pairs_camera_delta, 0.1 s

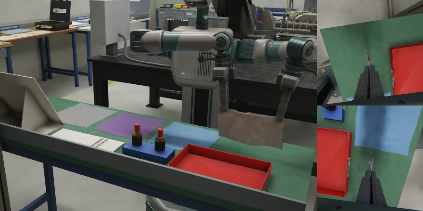R 257 11 1363, 7 97 25, 45 -26 86, 3. L 441 45 1275, -14 92 35, -45 26 -86, 2. Base. Camera 645, 1 -94 -34

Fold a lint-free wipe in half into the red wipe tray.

R: position x=-19 y=-1 z=-28 rotation rx=-2.2 ry=-0.4 rz=+0.9 grip=+1 | L: position x=-19 y=+0 z=-28 rotation rx=-2.2 ry=-0.3 rz=+0.8 grip=+1
